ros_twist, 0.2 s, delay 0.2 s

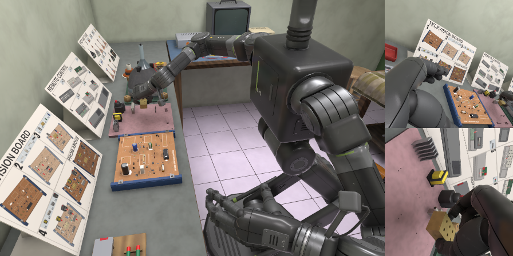R 500 -379 87, 1 -58 -81, 100 0 1, 16, tips 15 24 124, 16 67 126, 6 44 67, -10 41 59, -22 40 54. L 276 351 281, 9 -96 -27, -99 -8 -7, 96, tips 15 12 123, 21 -106 124, 4 -106 125, -13 -107 122, -28 -104 102. Base. Camera 414 658 685, -11 -79 -60, -99 15 -1

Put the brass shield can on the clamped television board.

right_twist: {linear: {x: 0.003, y: 0.236, z: -0.005}, angular: {x: 0.00, y: 0.00, z: 0.00}}
right_gripper: {position: 0.001}
right_thumb: {thumb_x: 0.000, thumb_y: 0.000, thumb_z: 0.000}
right_index: {index_x: 0.000, index_y: 0.000, index_z: 0.000}
right_middle: {middle_x: 0.000, middle_y: 0.000, middle_z: 0.000}
right_ring: {ring_x: 0.000, ring_y: 0.000, ring_z: 0.000}
right_little: {little_x: 0.000, little_y: 0.000, little_z: 0.000}
left_twist: {linear: {x: 0.000, y: 0.000, z: 0.000}, angular: {x: 0.00, y: 0.00, z: 0.00}}
left_gripper: {position: 0.096}
left_thumb: {thumb_x: 0.000, thumb_y: 0.000, thumb_z: 0.000}
left_index: {index_x: 0.000, index_y: 0.000, index_z: 0.000}
left_middle: {middle_x: 0.000, middle_y: 0.000, middle_z: 0.000}
left_ring: {ring_x: 0.000, ring_y: 0.000, ring_z: 0.000}
left_little: {little_x: 0.000, little_y: 0.000, little_z: 0.000}
cmd_vel: {linear: {x: 0.000, y: 0.000}, angular: {z: 0.00}}
